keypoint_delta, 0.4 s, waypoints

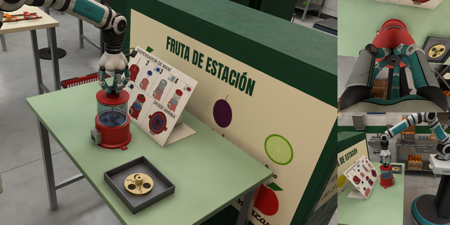R -156 609 1102, -1 100 0, -15 0 -99, 34, tips 0 -24 146, 19 -14 145, 22 13 145, -8 25 146, -25 -5 147. Camera 843, 5 54 84, 100 -9 0

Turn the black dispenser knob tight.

R497468497505500525499501478t500485500i517500501m503517501r488507500l489493500
